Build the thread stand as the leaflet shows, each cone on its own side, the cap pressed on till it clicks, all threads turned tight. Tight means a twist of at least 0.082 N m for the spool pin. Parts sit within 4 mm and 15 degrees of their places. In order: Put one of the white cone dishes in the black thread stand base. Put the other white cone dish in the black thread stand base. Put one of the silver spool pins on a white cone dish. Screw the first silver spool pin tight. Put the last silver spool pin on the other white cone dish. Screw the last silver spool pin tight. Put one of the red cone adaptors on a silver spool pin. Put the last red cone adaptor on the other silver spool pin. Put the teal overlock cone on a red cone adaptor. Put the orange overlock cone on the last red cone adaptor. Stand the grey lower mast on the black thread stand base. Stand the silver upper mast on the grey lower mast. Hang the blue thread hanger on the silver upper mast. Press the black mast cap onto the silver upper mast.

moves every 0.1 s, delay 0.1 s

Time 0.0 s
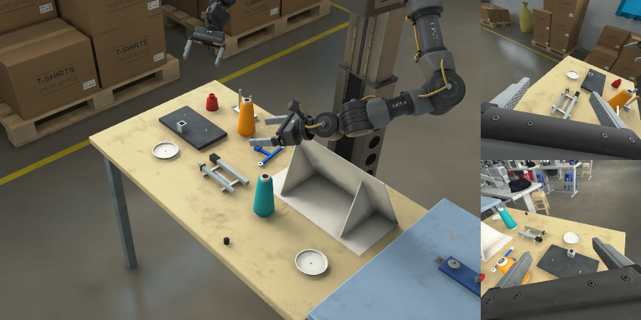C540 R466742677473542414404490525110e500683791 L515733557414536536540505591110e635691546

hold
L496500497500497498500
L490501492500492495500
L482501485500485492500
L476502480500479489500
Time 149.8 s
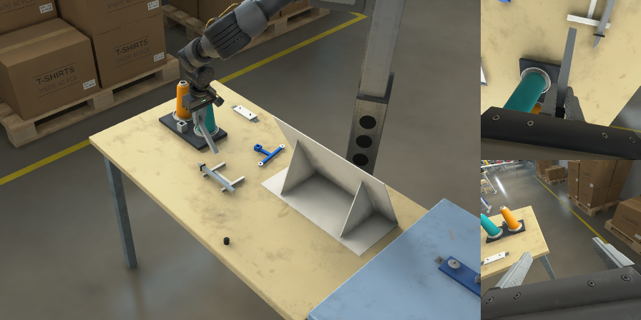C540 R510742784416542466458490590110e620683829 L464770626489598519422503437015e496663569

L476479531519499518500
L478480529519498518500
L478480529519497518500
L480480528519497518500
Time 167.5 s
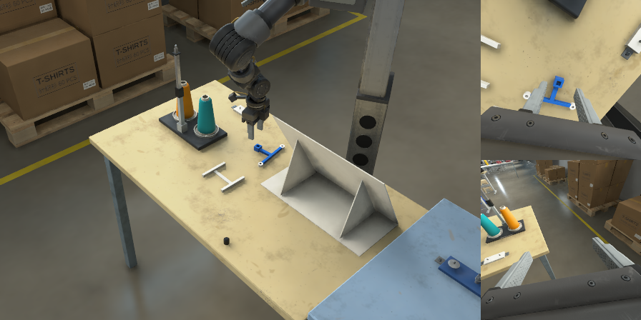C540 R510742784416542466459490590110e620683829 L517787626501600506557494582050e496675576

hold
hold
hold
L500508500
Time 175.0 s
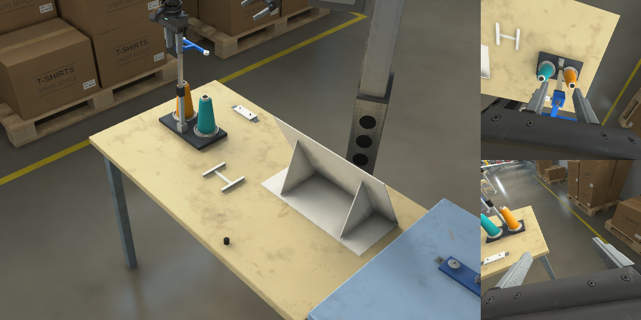C540 R511742784416542466458490590110e620683829 L446715646500600499432501573045e474621599

L495538453e508519472
L499541452
L505541452499501500500
L510540454
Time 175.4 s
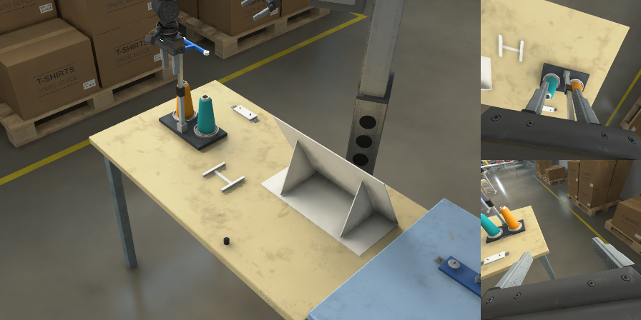C540 R510742784416542466458490590110e620683829 L445730628500600498432501573045e478629588

L514539455
L516539454e518525468
L517537454499500501500e519523470
L518536453e520522471
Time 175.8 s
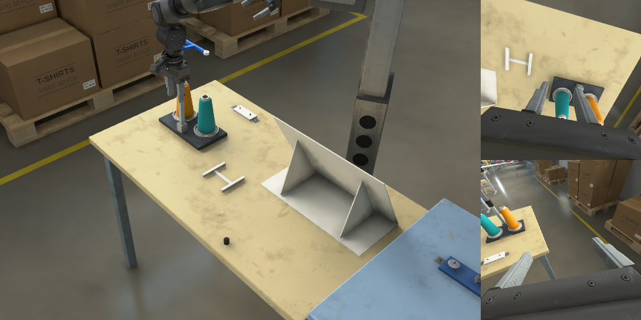C540 R511742784416542466459490590110e620683829 L450743612500600498432502574045e482636579

L520535453499500500500e520518474
L522534453498500500500e522519474
L523532453498500501500e524519474
L525532451497500502500
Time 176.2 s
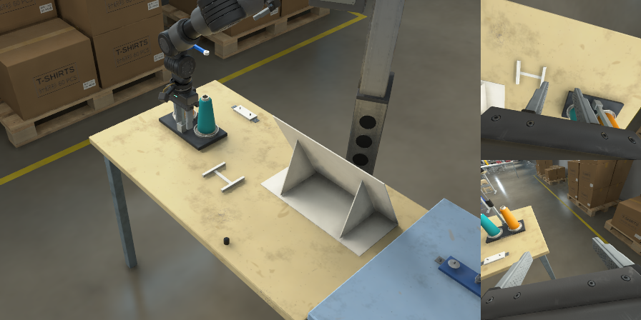C540 R510742784416542466459490590110e620683829 L459759592500600495433504574045e492646567

L525531451497499502500
L526530451497498502500
L526529451496497503500
L526526451495497504500e523512482
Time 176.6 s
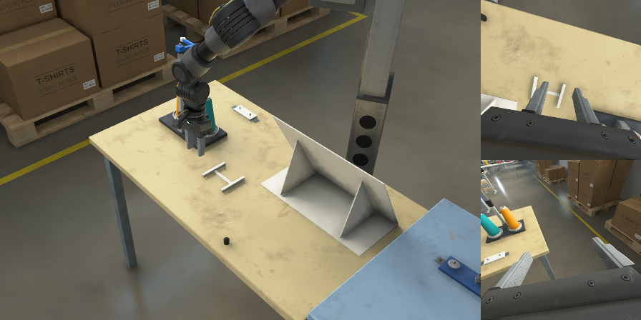C540 R511742784416542466458490590110e620683829 L468769575498600491431505572045e499650560

L527525450494497504500e522511484
L527523449494496505500
L527521449492494507500
L528520447491493508500
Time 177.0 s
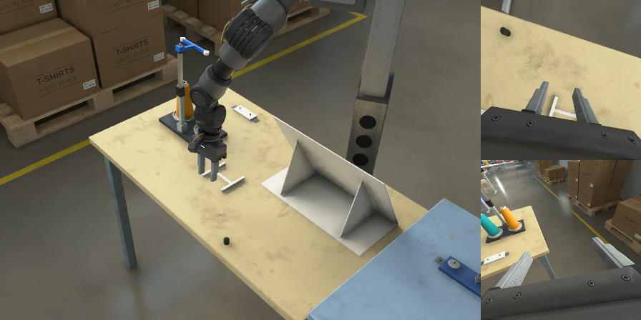C540 R511742784416542466458490590110e620683829 L479780553492598482426506567045e509655553

L528518446489491510500
L527516445488490512500
L527514445485489514500e517519495
L525513447484488515500e515523499
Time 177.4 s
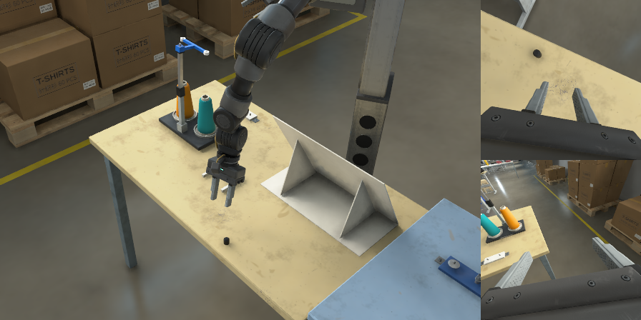C540 R511742784416542466458490590110e620683829 L490787532481592464418505556045e516660550

L519512456487489513500
L512510466490492510500
L505507482494496506500
hold
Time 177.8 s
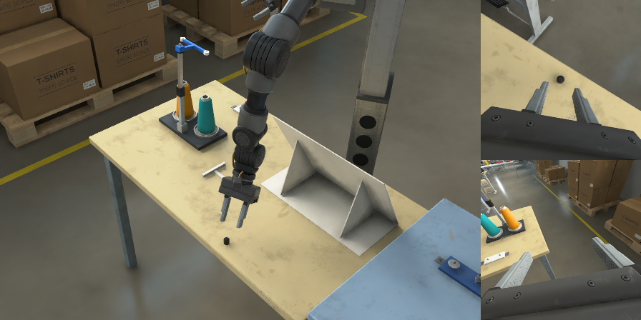C540 R511742784416542466458490590110e620683829 L496791518474582450411500546045e519668551

hold
hold
L497507498
L495515494
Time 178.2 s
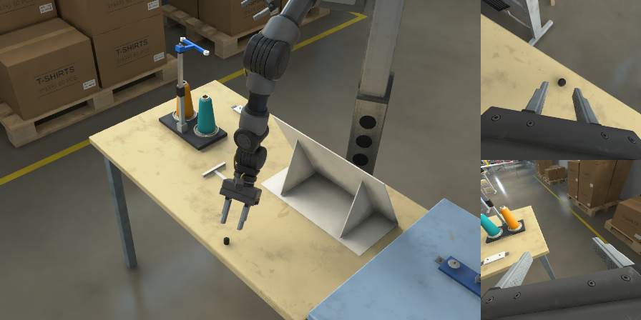C540 R511742784416542466459490590110e620683829 L495791518474582449411500546045e519669552

L493521492
L493522492
L494520492
L496516493
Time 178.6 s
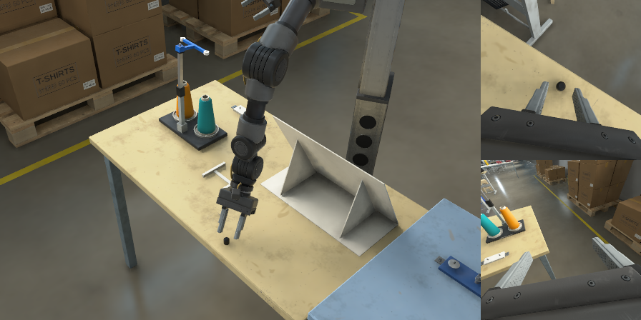C540 R510742784416542466458490590110e620683829 L493800514474582449411500546045e519679558

L498509495
hold
hold
L500499500500500500460
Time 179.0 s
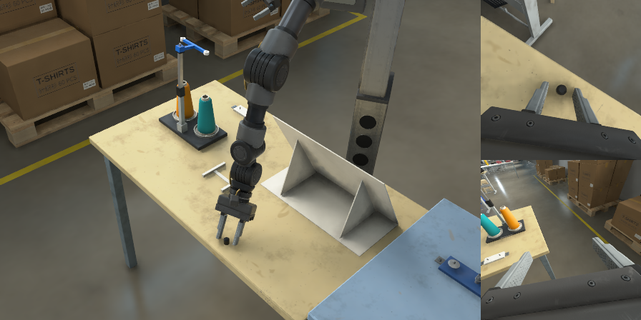C540 R511742784416542466458490590110e620683829 L492802513474582449411500546045e519683560

L500499500500500500460
L500500500500500500460
hold
L500500500500500500469
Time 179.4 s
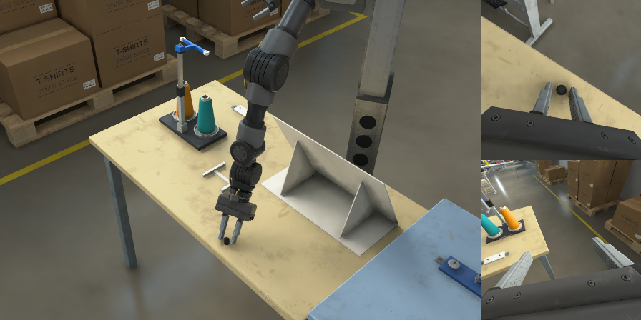C540 R511742784416542466459490590110e620683829 L492802513474582449411500546018e519683560

hold
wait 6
L499500500
hold
hold
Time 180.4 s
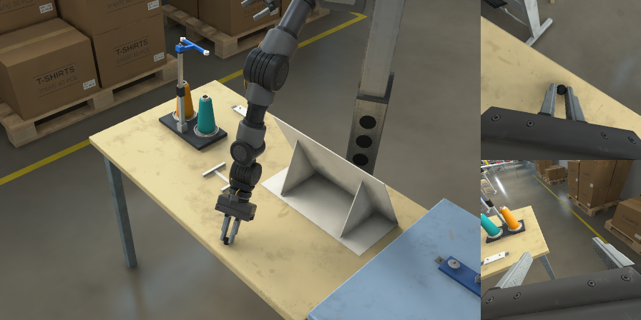C540 R511742784416542466459490590110e620683829 L492802513474582449411500546017e519683560

hold
L498491506500503498500
L496482514500508496500
L491476528500516491500
L487476542500524486500
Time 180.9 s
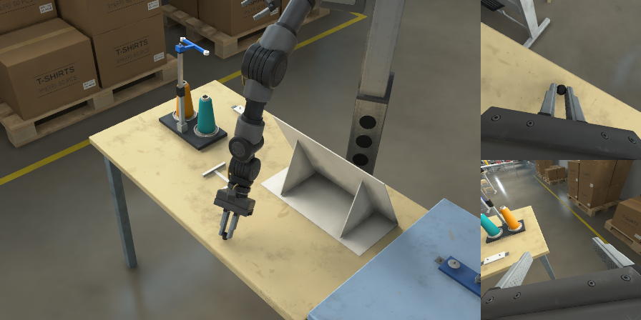C540 R510742784416542466459490590110e620683829 L490797518473583452417505555017e517675556

L483475550500527485500
L481474553499528485500
L482474552498526487500
L481473552497525489500
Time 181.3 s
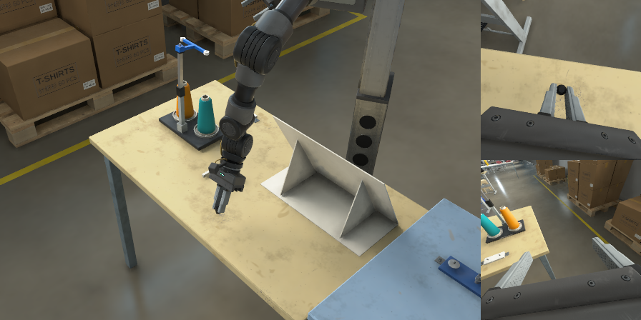C540 R510742784416542466459490590110e620683829 L483787538474588460444520580017e512662554

L482471551497524492500
L482470550497522494500
L482469549498520496500
L481468549499519498500
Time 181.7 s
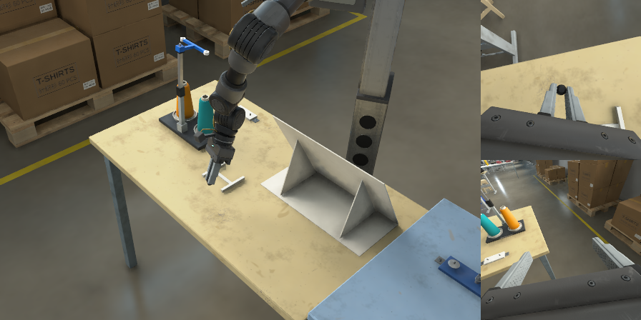C540 R511742784416542466459490590110e620683829 L477775557470589465472527592017e509655553

L481467549499517499500
L483466548500516501500
L483465548501514502500
L484465547502513503500
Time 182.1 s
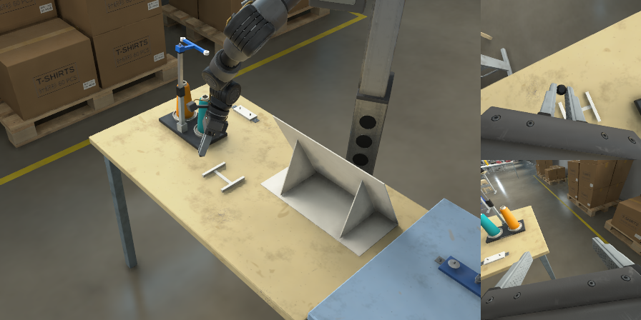C540 R510742784416542466459490590110e620683829 L470762576463589472493527596017e507650553

L484464548502512504500
L485463548503512504500
L485462547504510505500
L486462548505510505500
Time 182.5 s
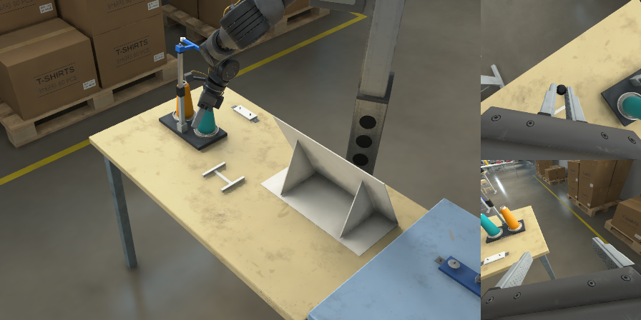C540 R510742784416542466459490590110e620683829 L464747594454587482506523597017e504647555

L488462547505509505500e484488513
L489461547505508504500
L489461547505507504500
L490461548505507504500
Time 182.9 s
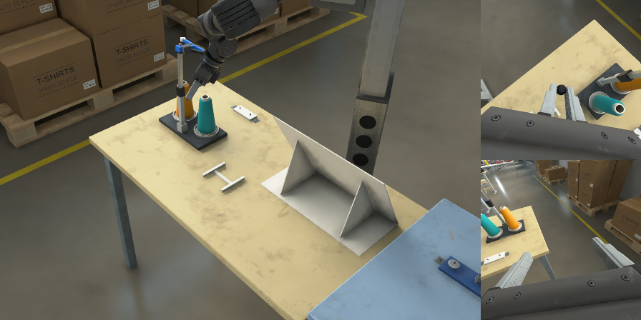C540 R511742784416542466459490590110e620683829 L460732613448585494516517597017e497642561

L492461547505507504500
L493460547505506503500e473476531
L494461547505506503500e472472534
L495462548505505503500e474472539
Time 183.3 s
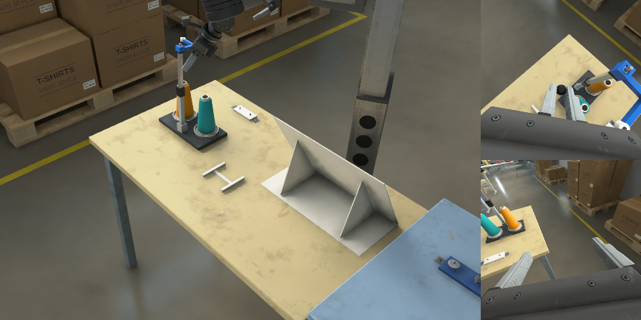C540 R510742784416542466459490590110e620682829 L457716631443582505524511596017e487633572

L498467547505504502500e477472540
L498470544504504502500e479466542
L500484534503503501500e484472536
L501498521e489487526
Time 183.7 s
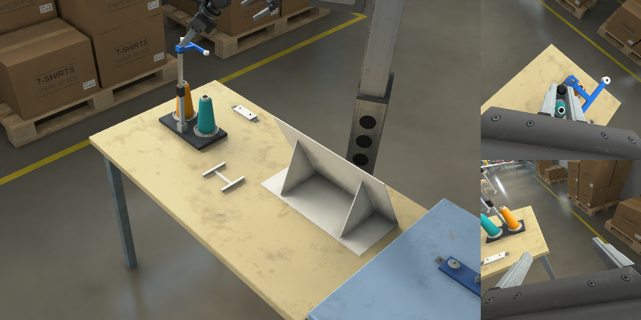C540 R510742784416542466459490590110e620683829 L456705648442580513529506595017e479622587

L501505509e495498512
hold
hold
hold
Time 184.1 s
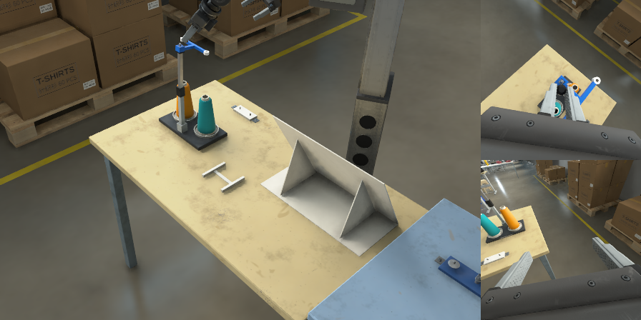C540 R510742784416542466458490590110e620683829 L456707650442580513529506595017e477621590

hold
hold
L500500501
L500500501
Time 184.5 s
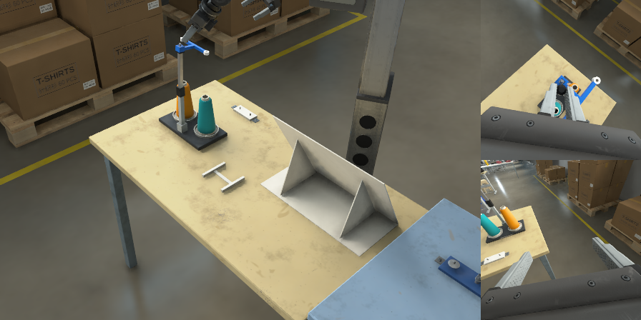C540 R511742784416542466458490590110e620683829 L456707650442580513529506595017e477621590

hold
hold
L494500502
L488500504
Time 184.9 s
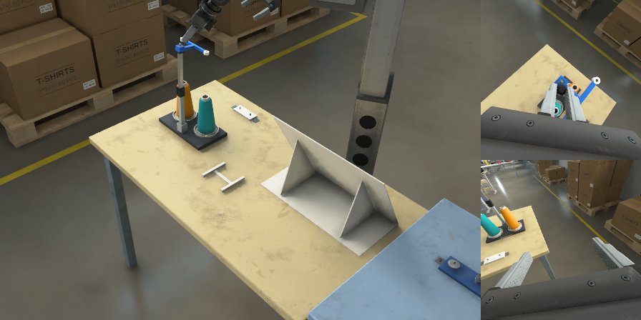C540 R511742784416542466459490590110e620683829 L456707651442580513529506595017e477621591

L486502504
L489505503500500501500
L494507501
L498507501
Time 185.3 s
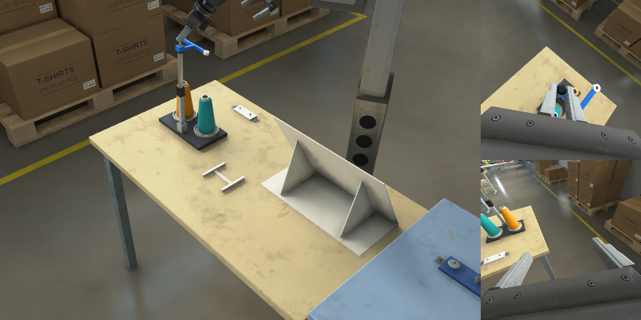C540 R510742784416542466459490590110e620683829 L451708652441580513529506595017e477624590

L500505500
L501505500
hold
L500502500
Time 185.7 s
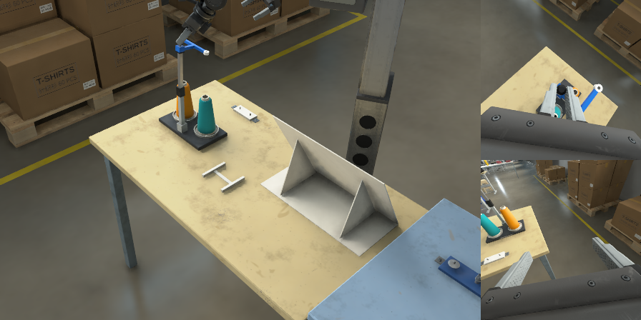C540 R511742784416542466459490590110e620683829 L451710652441580513529506595017e477625590

hold
hold
hold
L500503500
L500505499
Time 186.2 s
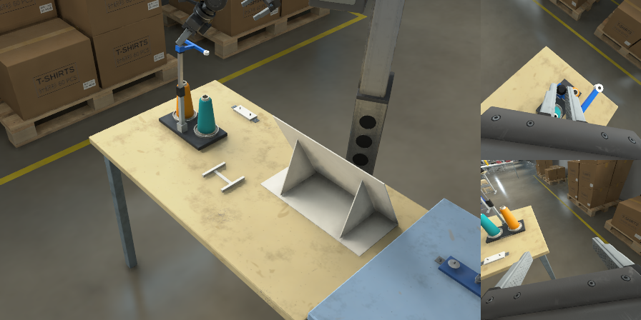C540 R511742784416542466459490590110e620683829 L451711652441580513529506595017e477626590

L500507499
L500506499
L500507499
L500508499
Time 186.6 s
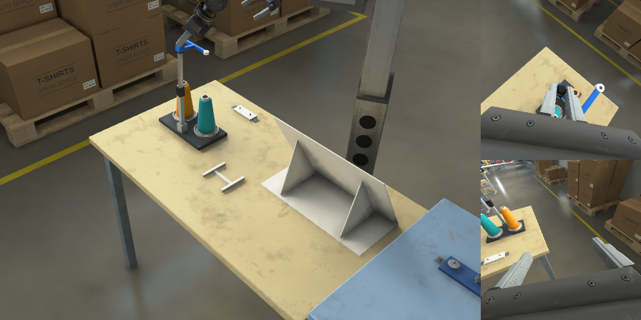C540 R511742784416542466459490590110e620683829 L451712652440579513529506595017e477627590

hold
hold
L499508499
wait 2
L500507499
L500504499
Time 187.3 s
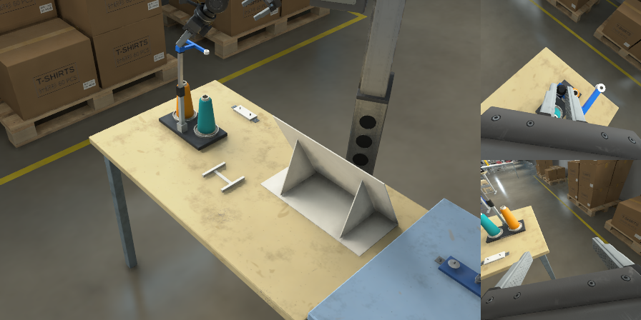C540 R511742784416542466459490590110e620683829 L451712652440579513529506595017e477628590

L500500499
L500497499
L500494500
hold
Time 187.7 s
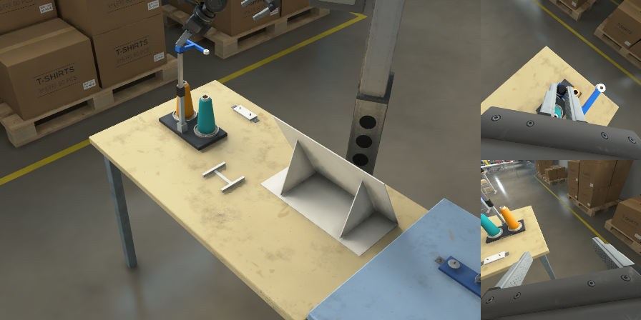C540 R510742784416542466458490590110e620683829 L451711652441580513529506595017e477626590

hold
hold
hold
hold
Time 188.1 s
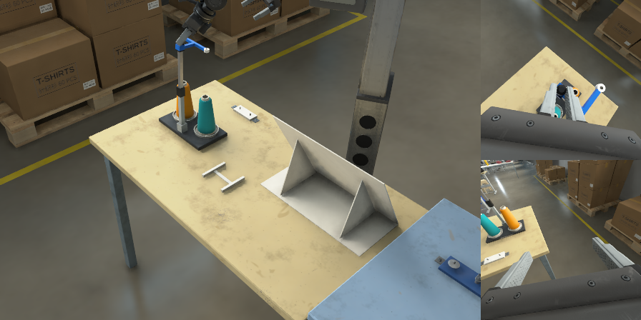C540 R511742784416542466459490590110e620683829 L451710652441580513529506595017e477626590

L500503500
L500505500500500500523
hold
L501502499
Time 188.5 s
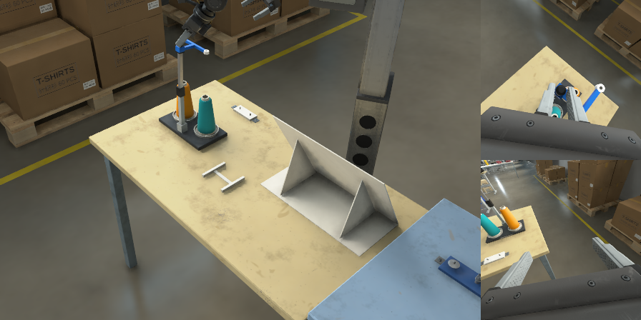C540 R511742784416542466459490590110e620683829 L451712652441580513529506595036e477627590

hold
L501499499
L504490499
L504481500500500500530
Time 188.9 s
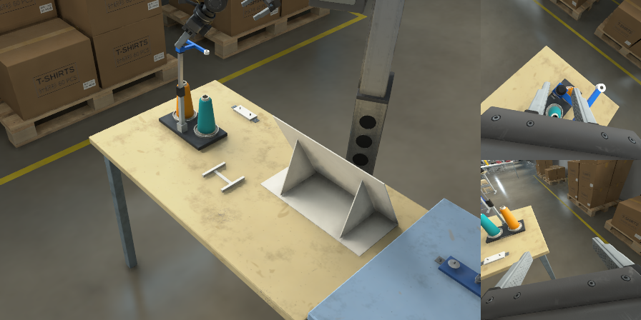C540 R510742784416542466458490590110e620683829 L452711652441580513529506595040e477626590

L491476504
L474477507e503483498
L460479509
L456482509
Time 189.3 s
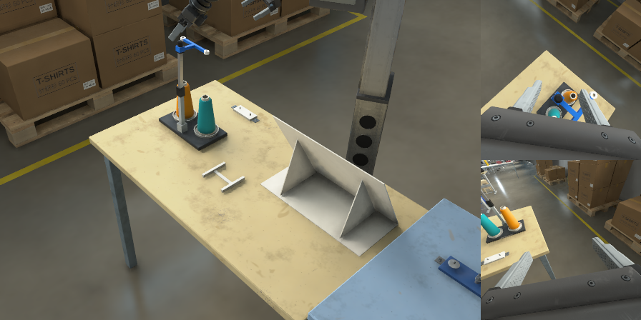C540 R511742784416542466459490590110e620683829 L444702654441580513529506595070e478620590

L460485508
L470490506
L485495503
L495498501
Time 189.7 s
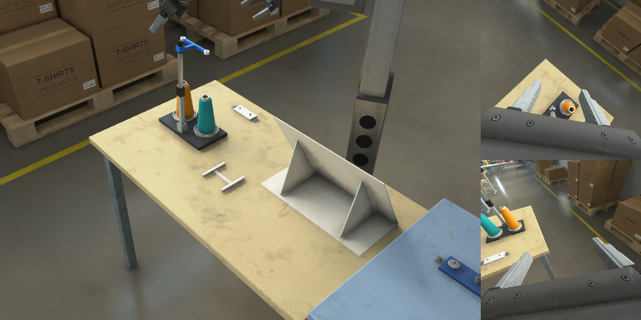C540 R510742784416542466459490590110e620683829 L432698656441580513529506595070e478619591

hold
hold
hold
hold
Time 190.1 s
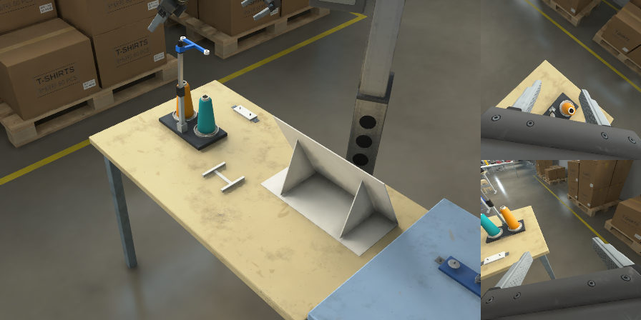C540 R511742784416542466459490590110e620683829 L432698656441580513529506595070e478619590

hold
hold
hold
hold
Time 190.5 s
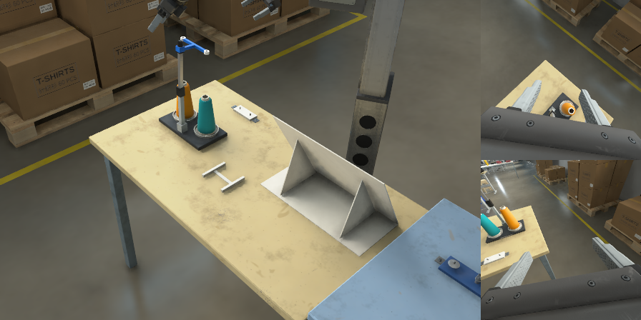C540 R511742784416542466459490590110e620683829 L432698656441580513529506595070e478619590

hold
hold
hold
hold
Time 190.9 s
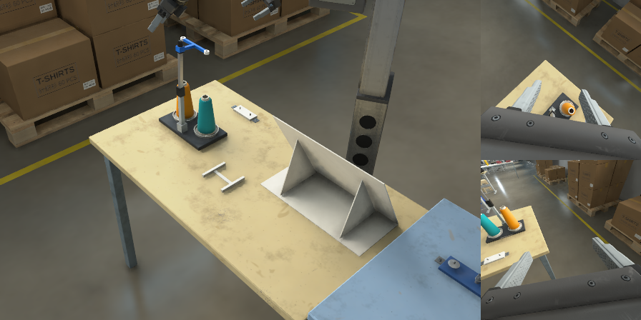C540 R510742784416542466459490590110e620683829 L432698656441580513529506595070e478619590

done
